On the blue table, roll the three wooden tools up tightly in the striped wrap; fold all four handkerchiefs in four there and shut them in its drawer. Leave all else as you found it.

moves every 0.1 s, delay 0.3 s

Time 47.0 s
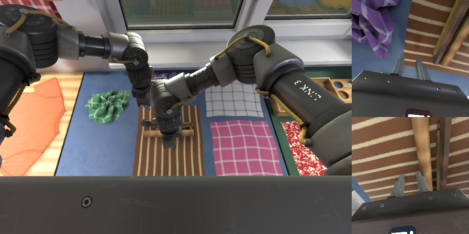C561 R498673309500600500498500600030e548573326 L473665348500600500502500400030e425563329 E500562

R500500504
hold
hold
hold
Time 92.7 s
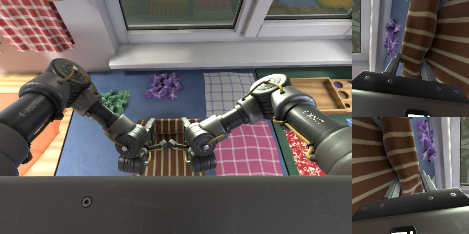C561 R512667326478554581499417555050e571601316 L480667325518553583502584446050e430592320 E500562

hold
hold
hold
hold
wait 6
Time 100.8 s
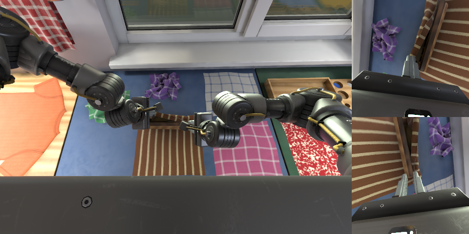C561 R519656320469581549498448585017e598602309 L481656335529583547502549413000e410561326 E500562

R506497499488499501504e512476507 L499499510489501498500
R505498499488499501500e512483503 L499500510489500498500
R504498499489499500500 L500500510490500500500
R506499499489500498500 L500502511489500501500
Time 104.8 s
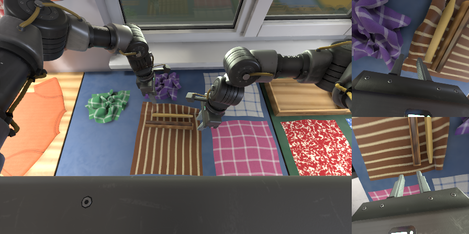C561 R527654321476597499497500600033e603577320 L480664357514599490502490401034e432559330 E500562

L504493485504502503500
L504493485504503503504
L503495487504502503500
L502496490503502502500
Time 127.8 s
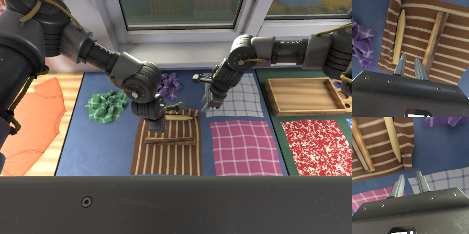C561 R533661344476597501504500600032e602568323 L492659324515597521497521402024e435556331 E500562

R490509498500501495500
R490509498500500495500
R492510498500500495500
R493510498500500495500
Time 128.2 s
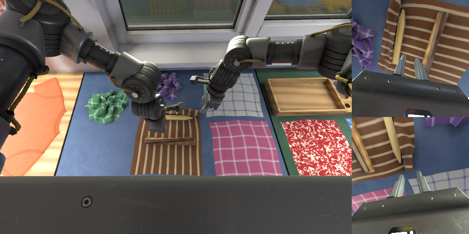C561 R531662344479598501504500600035e599568324 L492659323514597521497521402024e435556331 E500562

R495512498500500495500
R498512499500500496500
R499513500500500497500
R499513500500500497500
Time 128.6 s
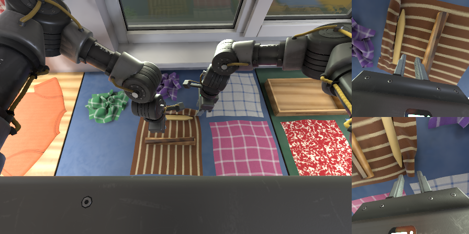C561 R528666343486599501504500600035e591570326 L492659323514597521497521402024e435556331 E500562

R499511500
R500507500500500498500
R500503500
Re498498501
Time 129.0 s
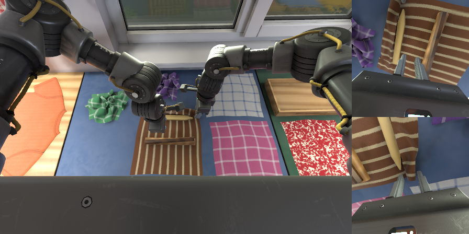C561 R528671343490600500504500600035e586573326 L492659323514597521497521402024e435556331 E500562

hold
R500500500500500500496
R500500500
R500500500500501500496
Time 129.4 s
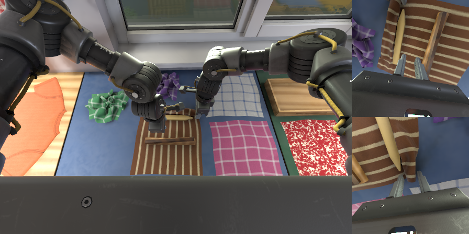C561 R528673343491600500504500600035e584574326 L492658323514597521497521402024e435556331 E500562

R500500500500500500496
R500500500500500500496
R500500500500500500496
hold
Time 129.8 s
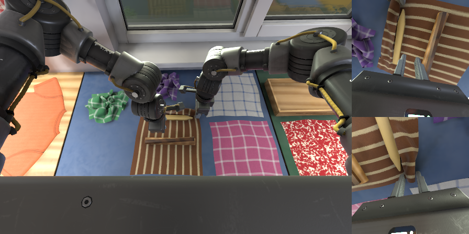C561 R528673343491600500505500600027e584574326 L492658323515597521497521402024e435556331 E500562

R500500500500500500496
hold
R500500500500500500496
hold
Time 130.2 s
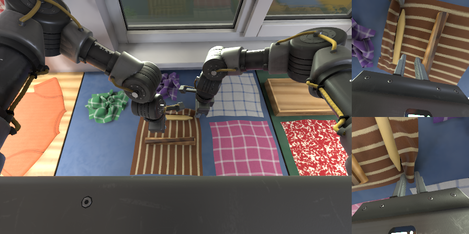C561 R528673343491600500505500600019e584574326 L492658323514597521497521402024e435556331 E500562

R500499500500500500496
hold
hold
hold
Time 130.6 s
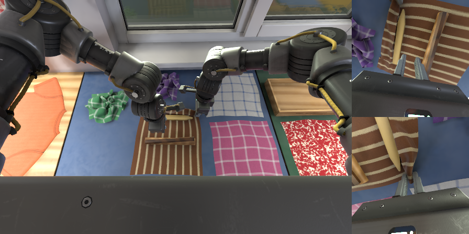C561 R528673343491600500505500600011e584574326 L492658323514597521497521402024e435556331 E500562

R500500500500500500497
hold
R500500499500500500497
hold
hold
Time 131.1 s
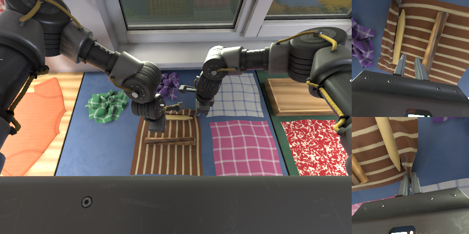C561 R528672343491600500505500600007e584574326 L492658323514597521497521402024e435556331 E500562

hold
R500498502498500500500
R501496504495500500500
R501494505493500500500
R501494505491500500500
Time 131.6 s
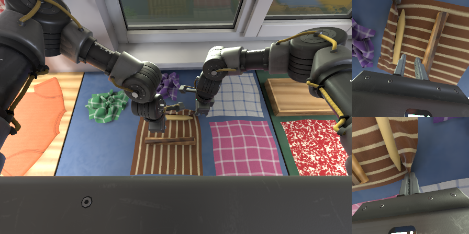C561 R528672343491600500505500600002e584574326 L492658323514597521497521402024e435556331 E500562

R501495505490500501500
R501496506490500501500
R502498506490500500500
R501499506489500500500
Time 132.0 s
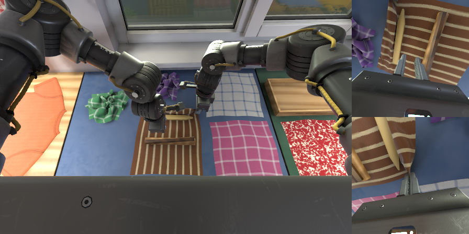C561 R528671344491599492505509600002e582572327 L492658323514597521497521402024e435556331 E500562

R502501505487500500500
R502502506486500500500
R502503505487500500500
R502503505488500501500e446509493
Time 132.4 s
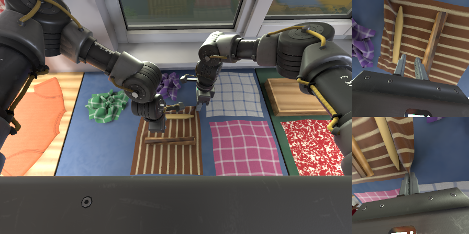C561 R528670347490597478505523597002e575572328 L492658323514597521497521402024e435556331 E500562

R503503504490501500500e450511490
R501499506493500500500e459512489
R499498503496500500500e477510492
Re491505496
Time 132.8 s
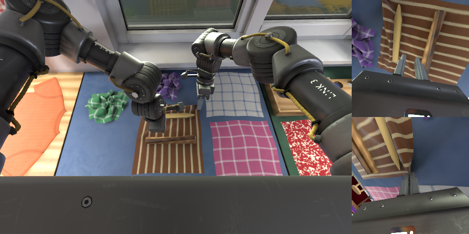C561 R530671348489591460504541591002e558575327 L492658323514597520497521402024e435556330 E500562

R501500500
hold
hold
hold
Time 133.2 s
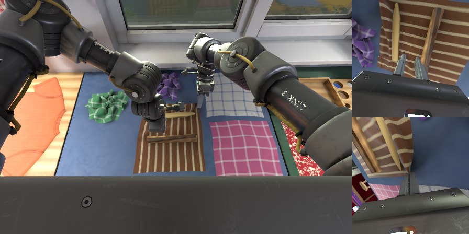C561 R530671350489588454504547588002e547578324 L492658323515597521497521402024e435556331 E500562

R500499498504500500500e517493506 L497499500499499500504
R501497497507499500500e536485512 L494498501498499500507
R501493499510497500500 L491497503497498500500
R501493500512496500528e553482510 L489497504496497500503
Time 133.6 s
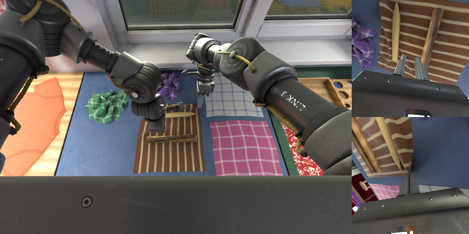C561 R530671350489588454504547588002e547579324 L492658323515597521497521402024e435556331 E500562

R499494505513498500500e543484506 L487497504496497500500
R499497510512499500540e526490503 L485496504496497500504
R498499512509500500528 L485496504496497500500
R499499512507499500527 L485496504496497500503
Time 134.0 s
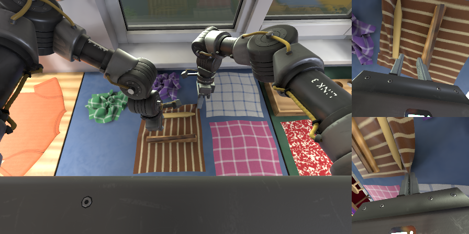C561 R530669350491593465502535594002e563573328 L489658324514598517500517402034e431555330 E500562

R499499509506499500500 L487497504496497500500e485493499
R500498507505499500500 L488497503496497500503e486493499
R500497503505499500500 L489497502497498500500
R501494502505499501497 L492498502498498500500
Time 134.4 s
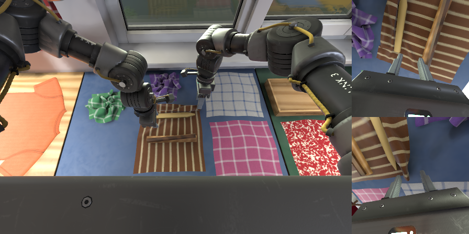C561 R529668354491597478501522597056e570570329 L483656326513598512504512401041e424553330 E500562

R501491501505498501500 L495498501
R501487501505498501497 L498499501
R501485501505499501500
R501484500505499501500
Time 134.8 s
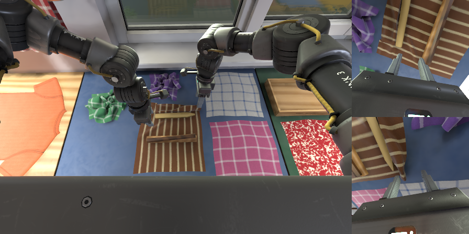C561 R529667356491598485499515599054e574568329 L479655327513599509507508401044e419551329 E500562

R502486500504499501500
R501488500503499501500
R501493500
hold
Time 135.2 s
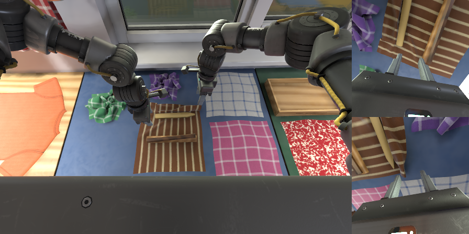C561 R530662356490599492497508600051e580564329 L478655327513599508508507401044e419551329 E500562

hold
L504504505499501501497
L508509511498501502500
L513513516497501503497
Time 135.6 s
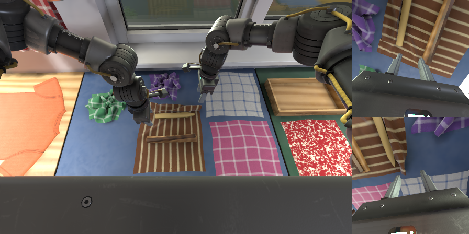C561 R530658356489599494496505600051e582562329 L478655327513599508508508401044e419551329 E500562

L514514518497501504500
L515515518497501505497
L513515517497500505500
L510515513497500504497
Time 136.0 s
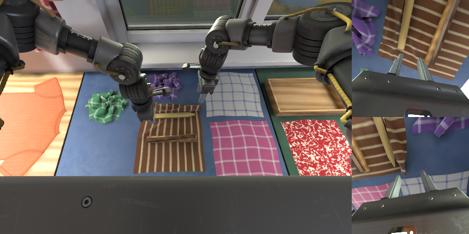C561 R530658356489599494496505600051e582562329 L481658331511599506506505400038e423553330 E500562

L507514510498501503500
L505513506499501502500
L503513502
L501513500500500502500e510507499
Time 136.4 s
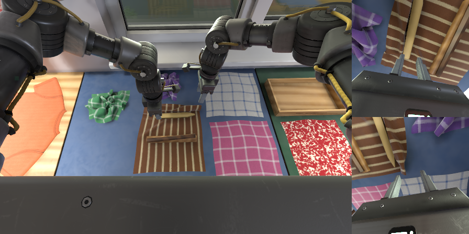C561 R530658356489599494496505600051e582562329 L486664338505600501505501400032e434557330 E500562

L500512501
L501511501
L500510501500500501500e501513498
L500507500e500512498
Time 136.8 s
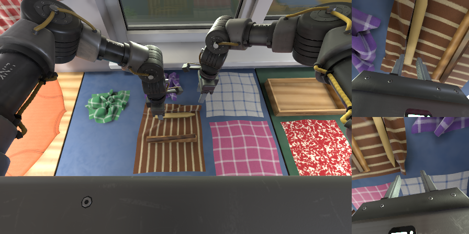C561 R530658356489599494496505600051e582562329 L487669339502600500505500400032e439561330 E500562

L500505500e498511498
hold
hold
hold
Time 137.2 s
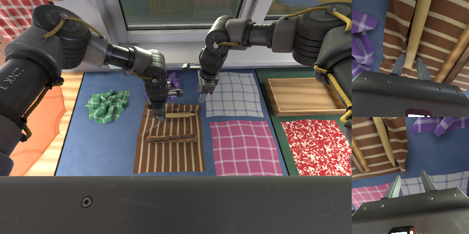C561 R530658356489599494496505600051e582562329 L488673340501600500504500400032e440565330 E500562

L500500500500499500497
hold
L500500500500500500497
hold
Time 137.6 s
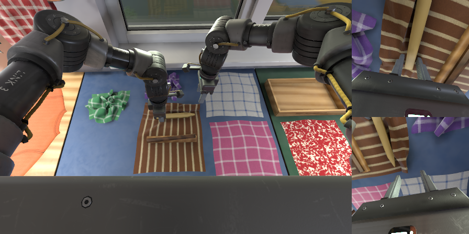C561 R530659356489599494496505600051e582563329 L488674340500600500504500400032e440567329 E500562

L500500500500500500497
hold
L500500500500500500497
hold
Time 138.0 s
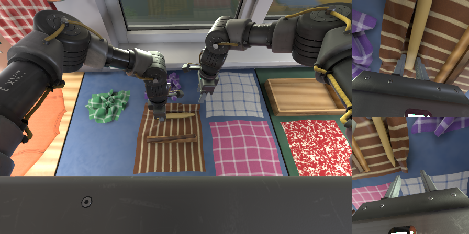C561 R530659356489599494496505600051e582563329 L488674340500600500505500400026e440567329 E500562

L500500499500500500497
hold
L500500500500500500497
hold
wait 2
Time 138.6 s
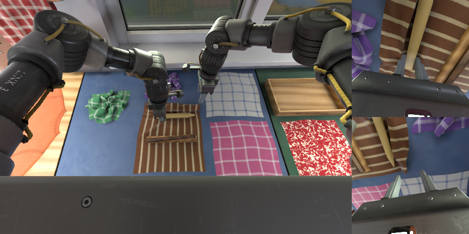C561 R530659356489599494496505600051e582563329 L488674340500600500505500400024e440567329 E500562

L499497498
L498495497
L497493496
L496493496
L496493495500501500500
L496495496
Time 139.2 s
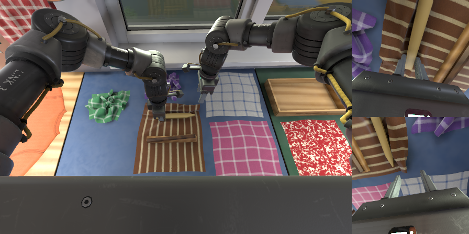C561 R530659356489599494496505600051e582562329 L487673339500600500505500400024e439566329 E500562

L496497495500501500500
L496498496
L495498495500501500500
L495499496
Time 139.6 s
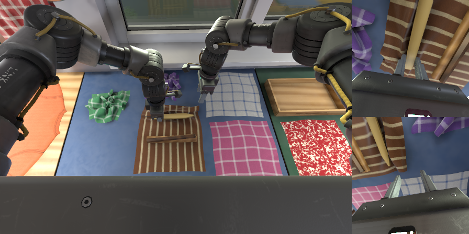C561 R530659356489599494496505600051e582563329 L486671337500600500504500400024e437565330 E500562

L496499496500501500500
L497499497
hold
L499500499
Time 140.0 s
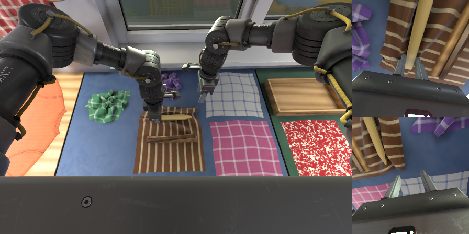C561 R530659356489599494496505600051e582563329 L484670336500600500503500400024e435564330 E500562

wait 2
R497502494501500499495 L500501500500500500493
R495503487 L501502501
R492505480501500498493 L501503502
R492505479502500498493 L501503502500500500504
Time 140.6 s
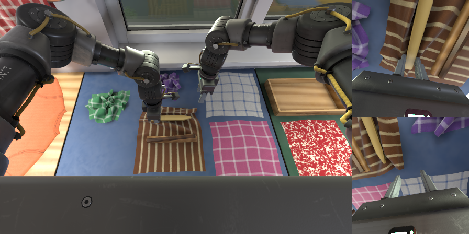C561 R530659356489599494496505600051e582562329 L483670335500600500503500400024e434564330 E500562

R490505477502500498494 L501503502
R491505477502501498495 L502503502
R491506479502501498500 L502503502
R492507481502501498496
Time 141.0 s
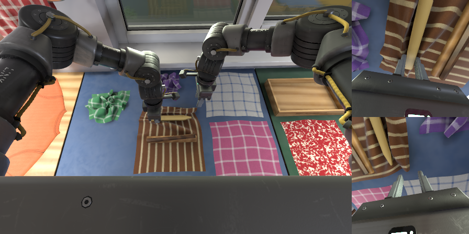C561 R527660350492600496496504600039e582564329 L483671336500600500503500400023e435565330 E500562

R493507485501500498500 L501502501
R495507489501500498500 L501502501
R497508494501500498500
R499509497500500498500
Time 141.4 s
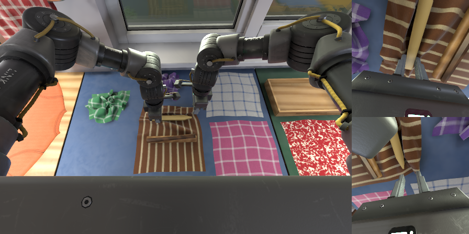C561 R524663341495600499497501600030e580567329 L484672336500600500503500400023e436566329 E500562

R499510499
R499511499500500498500
R500511499e492504500
R500511499
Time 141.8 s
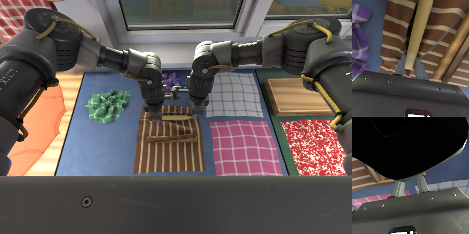C561 R523666338497600500498500600030e577569328 L484673337500600500503500400023e436566329 E500562

R500510500500500499500
R500509500
R500507500
R500506499
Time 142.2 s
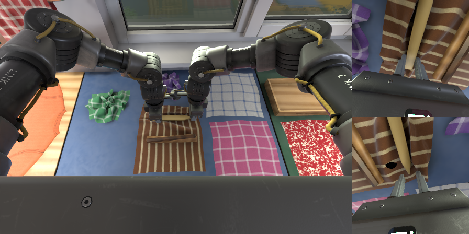C561 R522670338499600500498500600030e575571328 L484673337500600500503500400023e436566329 E500562

R500506499
R499506500
R500504500
R500503500500500500497
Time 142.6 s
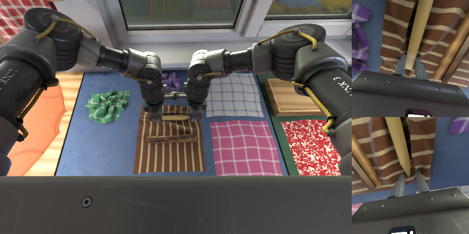C561 R522673338500600500498500600030e574573328 L484673337500600500503500400023e436566329 E500562

hold
hold
R500503500499500500496
hold
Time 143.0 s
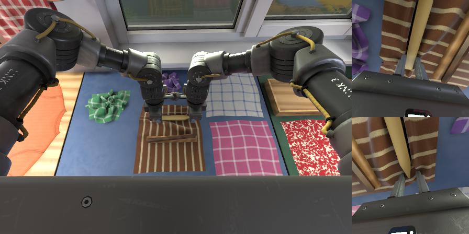C561 R522675338500600500498500600030e573574328 L484673337500600500503500400023e436566330 E500562

R500503498499500500503
hold
hold
hold
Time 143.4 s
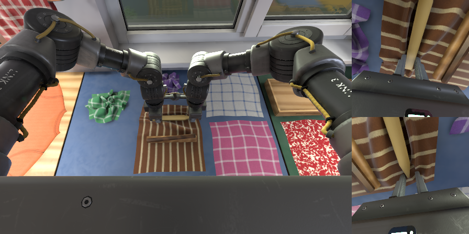C561 R522675339500600500498500600025e573574328 L484673337500600500502500400023e436566330 E500562

L498499500
L497499500
L495498500
L495498500
L494498500
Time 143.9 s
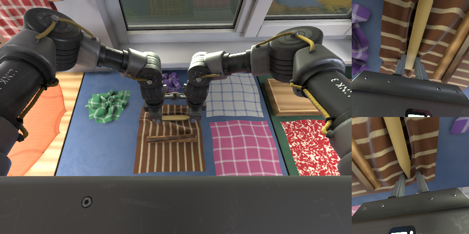C561 R522675338500600501498499600028e573574328 L484673337500600500502500400023e436566330 E500562

L495498500
L494498499
L494498499
L494498499
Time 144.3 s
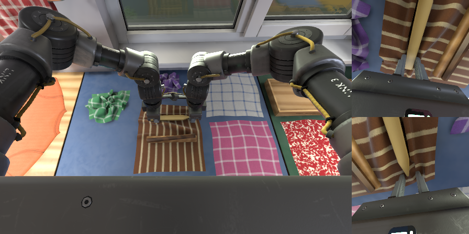C561 R522675338500600501498499600028e573574328 L482672336500600500502500400023e434565330 E500562

L493497500
L492496499e496493501
L491496499
L491496499
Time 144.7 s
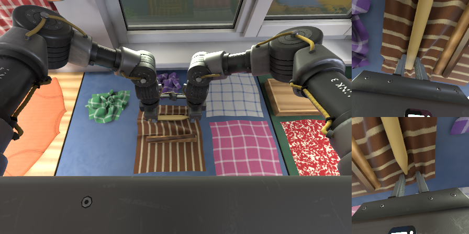C561 R522675338500600501498499600028e573574328 L480671336501600500502500400023e431565330 E500562

L491496499
L491496499
L491496499
L492497499
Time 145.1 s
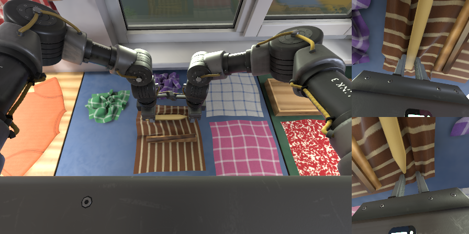C561 R521674338499600500497499600028e573574328 L478669336501600500502500400023e429562330 E500562

L494497499
hold
hold
hold
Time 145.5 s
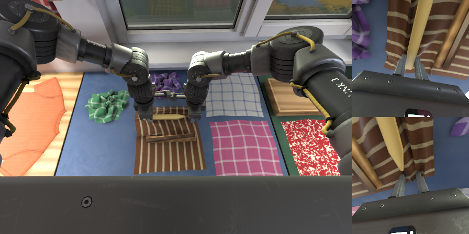C561 R521674338499600500497500600028e573574328 L476668335501600500502500400023e427561330 E500562

hold
hold
hold
L500500501
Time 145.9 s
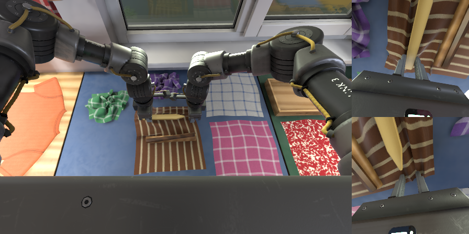C561 R521674338499600500497500600028e573574328 L475667335501600500502500400023e426560330 E500562

hold
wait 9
R502504500 L500500500
L499499500
R502505500 L499498500
